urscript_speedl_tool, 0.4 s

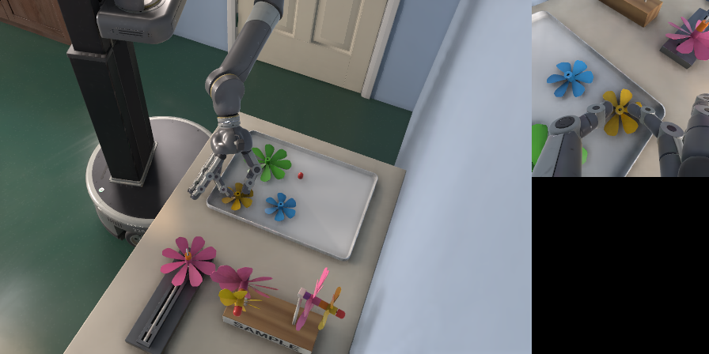R -25 1079 756, 14 77 -63, -96 -5 -28, 23, tips 0 -25 176, 30 122 159, 0 22 178, -30 122 159. Camera 1120, 4 80 59, 100 -5 0

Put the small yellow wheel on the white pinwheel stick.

speedl(in_tool([-0.013, -0.002, 0.016, 0.00, 0.00, 0.00]), a=5)
rq_move(221)
set_thumb([0.000, 0.008, 0.000])
set_index([0.000, 0.000, 0.000])
set_middle([0.000, -0.006, 0.000])
set_ring([0.000, 0.000, 0.000])
